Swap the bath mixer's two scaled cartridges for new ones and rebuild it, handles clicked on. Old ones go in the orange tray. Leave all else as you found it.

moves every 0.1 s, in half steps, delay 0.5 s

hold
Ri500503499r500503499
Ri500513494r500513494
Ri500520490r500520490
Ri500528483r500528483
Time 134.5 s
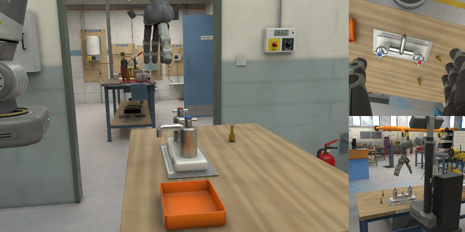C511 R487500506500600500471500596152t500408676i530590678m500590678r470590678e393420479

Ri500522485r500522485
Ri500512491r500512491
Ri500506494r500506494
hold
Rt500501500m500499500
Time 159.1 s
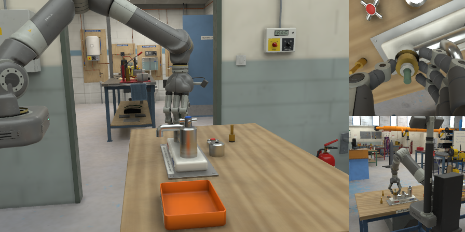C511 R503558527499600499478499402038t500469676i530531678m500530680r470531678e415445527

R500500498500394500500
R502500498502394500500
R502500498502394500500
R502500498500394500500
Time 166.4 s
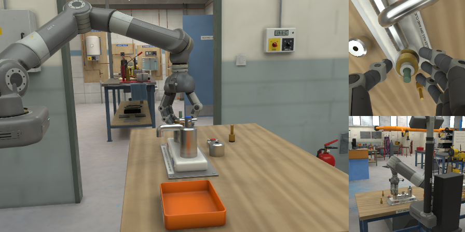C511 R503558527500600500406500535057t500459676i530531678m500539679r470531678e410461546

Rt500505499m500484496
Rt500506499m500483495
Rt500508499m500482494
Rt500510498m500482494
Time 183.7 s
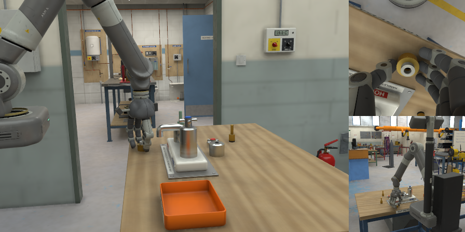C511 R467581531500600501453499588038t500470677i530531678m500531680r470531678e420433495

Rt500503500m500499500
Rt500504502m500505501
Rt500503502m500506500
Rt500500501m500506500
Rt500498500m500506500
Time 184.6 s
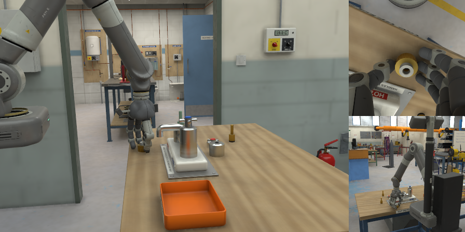C511 R467582531500600501453499588042t500466677i530531678m500531680r470531678e420433495

R533410495504524503500i500531485r500531485
R547418495504530503500t500501500i500522486r500522486
R558428493504532503500i500514490m500499500
R562436493504534503500i500511492r500510493e500498500
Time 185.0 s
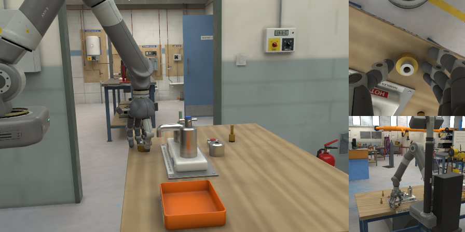C511 R467579532500600501453499588057t500460676i530561683m500540679r470561683e418432494

R564446492504534501500r500507495
R566454492504532501500i500504497
R566460490504534501500i500501499
R564466492504534501500r500501499
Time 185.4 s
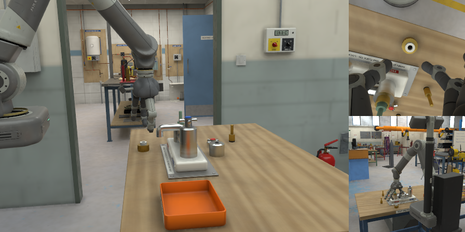C511 R473560531500600503468497595058t500459676i530613666m500540678r470613666e410426489

R558474493504532499500
R549484495504532499500i500503497
R537494496504530499500
R523500497502518498500i500504496
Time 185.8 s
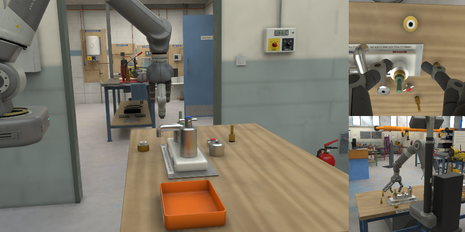C511 R487547529500600507494493600057t500459676i530624657m500539678r470624658e411427489

hold
hold
hold
R500528500t500509500i500503497m500491500
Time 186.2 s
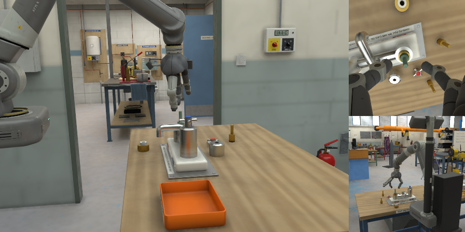C511 R500541527501600510520490598057t500459676i530622660m500539678r470623658e416429489

R500556500t500503499i500503498m500495499r500501499
R500556500t500514497i500500499m500479495r500498501
R500540500t500505500i500503497m500495500r500501498
R498520500m500497501
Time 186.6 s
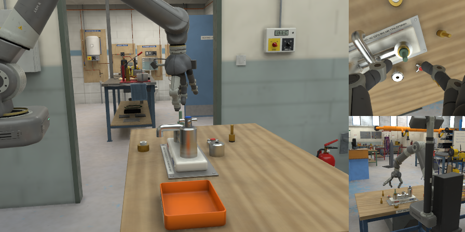C511 R503541527503599510528489595057t500459676i530622659m500539678r470623658e417430489

Rt500502501m500503502
Rt500510498i500497503m500484496r500504497
Rt500502500i500500501m500500501r500506495
Rt500506499i500497502m500491498r500504497
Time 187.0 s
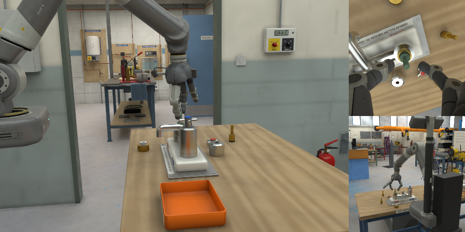C511 R503550527503599510528489596043t500465675i530622659m500531677r470622659e421432490

Rt500502501i500501499m500500502r500503497
Rt500503501
Rt500503501m500498501
Rt500504501m500496501
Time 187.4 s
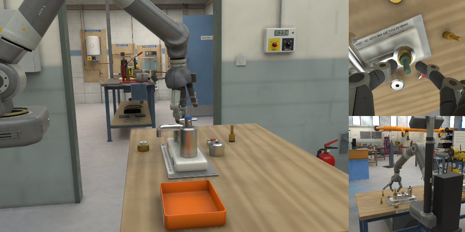C511 R503553527503599510527489596031t500471675i530624657m500525677r470619662e422433491

Rt500504500m500496500
Rt500505500m500495500
Rt500505500m500495500
Rt500505500m500495500
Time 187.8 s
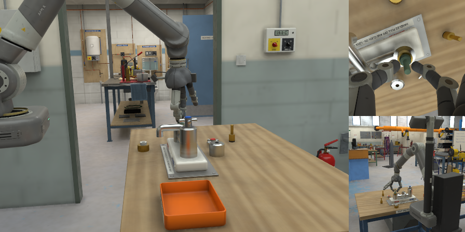C511 R503553527503599510527489596021t500475675i530621661m500519678r470624658e422433491

Rt500505500m500500499
Rt500509497i500501499m500486494r500498502
Rt500520490i500498501m500468483r500493506
Rt500529483i500495504m500454470
